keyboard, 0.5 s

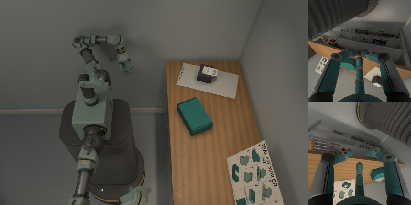R -69 1304 329, 3 94 34, 7 -34 94, 38, tips 0 -27 147, 24 13 147, -23 13 147. L -186 1293 1155, 23 88 -41, -43 47 77, 11, tips 0 13 147, 12 -7 146, -12 -7 146. Base. Camera 2356, 0 82 57, 100 0 0

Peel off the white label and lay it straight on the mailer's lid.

R> a2 s1 L> a2 r1 s1 B 12 7 2.7
